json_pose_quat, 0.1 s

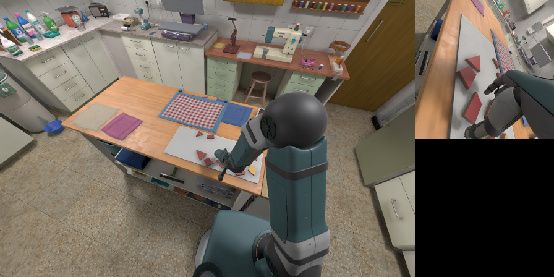R 404 253 41, 19 -12 -97, 62 79 3, 49, tips 15 3 125, 15 91 126, 6 43 74. Base. Head 19 53. Camera 9 197 772, 57 20 -80, 33 -94 0
{"arm": {"position": [0.404, 0.253, 0.041], "rotation": [0.110, 0.326, 0.939, -0.025], "gripper": 0.049, "thumb": [0.015, 0.003, 0.125], "index": [0.015, 0.091, 0.126], "middle": [0.006, 0.043, 0.074]}, "base": [0.000, 0.000, 0.000], "head": [0.337, 0.926]}

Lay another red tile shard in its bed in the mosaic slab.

{"arm": {"position": [0.400, 0.258, 0.040], "rotation": [0.189, 0.221, 0.956, -0.033], "gripper": 0.050, "index": [0.015, 0.092, 0.126]}}
